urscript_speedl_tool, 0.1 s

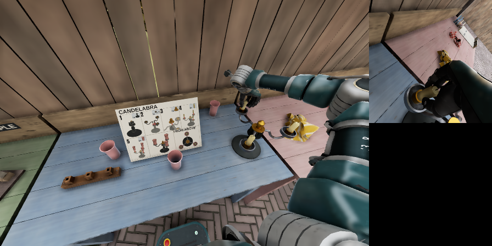R 333 436 541, 7 100 -1, 88 -6 47, 16, tips 14 31 124, 21 64 125, 3 61 125, -13 57 122, -27 59 109. Base. Camera 662, 0 74 68, 100 0 0

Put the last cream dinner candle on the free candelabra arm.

speedl(in_tool([0.000, 0.000, -0.005, 0.00, 0.00, 0.00]), a=5)
rq_move(209)
set_thumb([0.000, 0.000, 0.000])
set_index([-0.003, 0.012, -0.001])
set_middle([0.000, 0.000, 0.000])
set_ring([0.000, 0.016, 0.000])
set_little([-0.001, 0.015, 0.000])
set_base([0.000, 0.000, 0.00])
